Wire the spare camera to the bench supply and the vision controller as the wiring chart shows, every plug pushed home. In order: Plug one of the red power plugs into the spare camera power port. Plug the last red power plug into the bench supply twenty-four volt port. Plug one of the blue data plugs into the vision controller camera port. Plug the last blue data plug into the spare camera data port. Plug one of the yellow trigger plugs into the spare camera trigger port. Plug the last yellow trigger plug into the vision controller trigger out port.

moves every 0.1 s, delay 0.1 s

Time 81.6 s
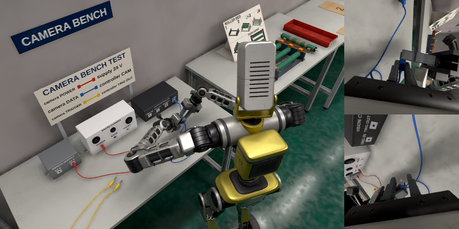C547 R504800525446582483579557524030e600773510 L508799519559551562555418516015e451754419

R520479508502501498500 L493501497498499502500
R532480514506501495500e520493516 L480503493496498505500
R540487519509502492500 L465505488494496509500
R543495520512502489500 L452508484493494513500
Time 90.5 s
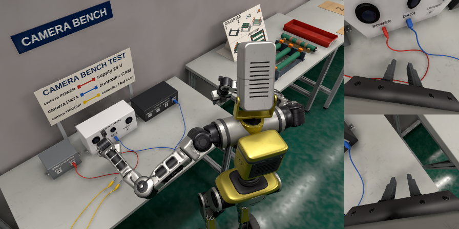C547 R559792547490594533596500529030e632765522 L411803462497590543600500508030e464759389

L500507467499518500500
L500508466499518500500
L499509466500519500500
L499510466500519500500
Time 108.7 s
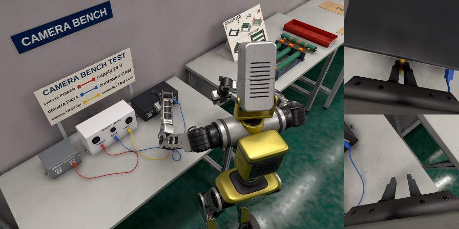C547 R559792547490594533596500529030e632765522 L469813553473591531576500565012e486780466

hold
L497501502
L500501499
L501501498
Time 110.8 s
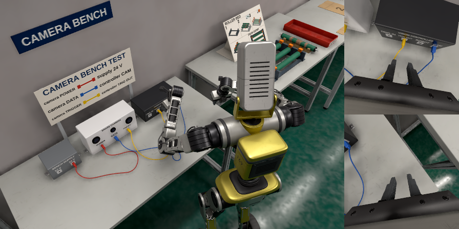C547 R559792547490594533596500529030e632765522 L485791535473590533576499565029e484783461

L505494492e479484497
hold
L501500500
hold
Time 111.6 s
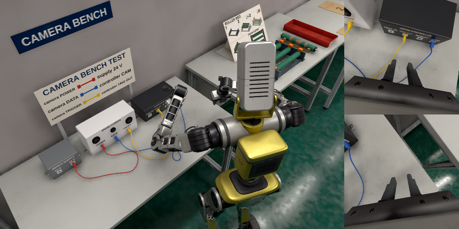C547 R559792547490594533596500529030e632765522 L488787531473591532576500565029e476777460

hold
hold
hold
hold
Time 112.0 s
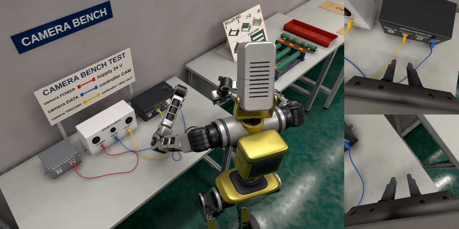C547 R559792547490594533596500529030e632765522 L488787531473591532576500565029e476777460

done
